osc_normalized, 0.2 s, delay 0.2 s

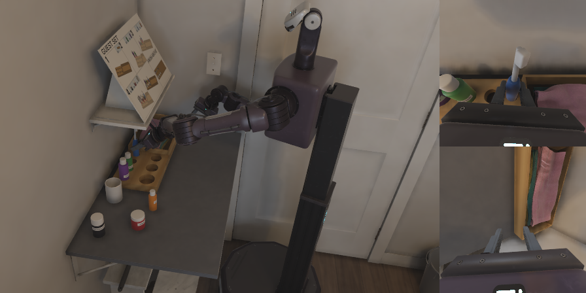R 557 -148 118, 55 4 -83, 78 34 53, 45. L 703 149 81, 77 18 -61, 23 -97 -1, 27. Base. Camera -232 1370 1160, 32 -75 -57, -90 -44 7

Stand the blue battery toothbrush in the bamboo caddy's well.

[0.000, 0.000, 0.000, 0.000, 0.000, 0.000, 0.19, 0.002, 0.000, -0.002, 0.001, 0.002, -0.173, 0.57, 0.000, 0.000, 0.000]
